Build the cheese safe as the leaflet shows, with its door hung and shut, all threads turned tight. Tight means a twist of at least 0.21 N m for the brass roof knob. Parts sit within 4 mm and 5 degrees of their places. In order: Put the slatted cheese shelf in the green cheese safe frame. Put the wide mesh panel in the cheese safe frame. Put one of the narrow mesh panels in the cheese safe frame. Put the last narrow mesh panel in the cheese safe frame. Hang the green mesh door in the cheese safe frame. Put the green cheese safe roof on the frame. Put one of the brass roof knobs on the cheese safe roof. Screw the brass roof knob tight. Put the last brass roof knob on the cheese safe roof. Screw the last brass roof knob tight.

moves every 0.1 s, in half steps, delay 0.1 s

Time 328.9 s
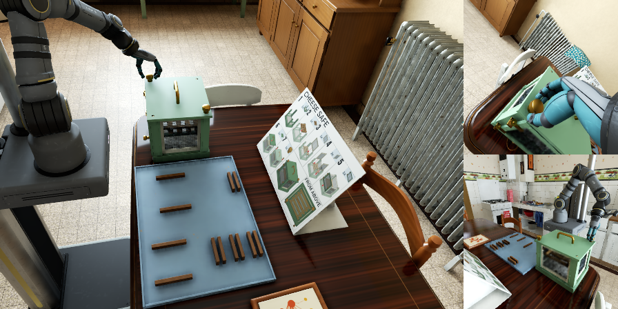C543 R436666520500600499597500523031t513517604i518561605m504561605e384580449

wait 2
Rt500503500i500497500m500497500
R503498497500502500500t500508500i500492500m500492500
R503498497500504500500t500511500i500489500m500488500
R503500497500508500500t500506499i500496499m500499499
R501500499500526500500t501516495i499491497m500498498
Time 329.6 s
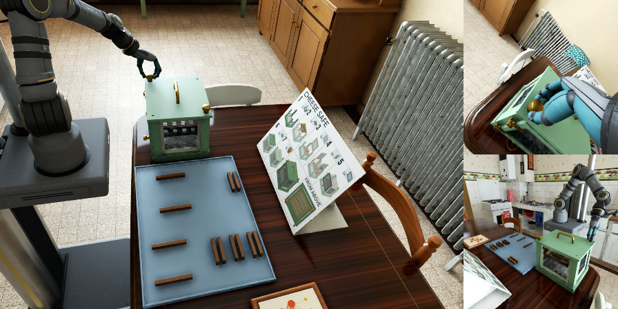C543 R436665520500600499598500522022t513521605i518556606m504556606e384580449

R501500499500546500500t503526489i499485493m500495496e480526533
R503500500500560500500t503526490i499484494m500493497
R504498498500566500500t504527489i499481493m500490497
R506498497500566500500
R506498497500566500500
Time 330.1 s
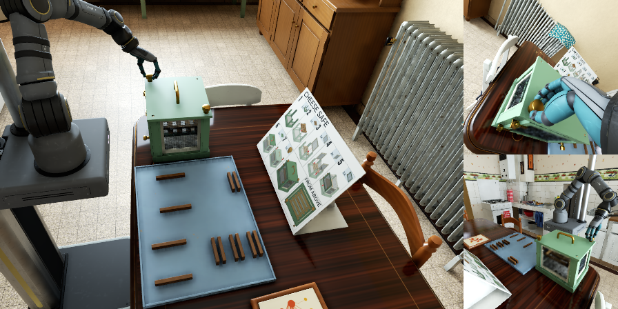C543 R436666520500600499599500487020t511524604i519555605m503557605e381585456

R503498497500564500500t506527489i497483494
R503498497500564500500
R503500497500564500500
R503500497500564500500t508527489
R503500497500564500500
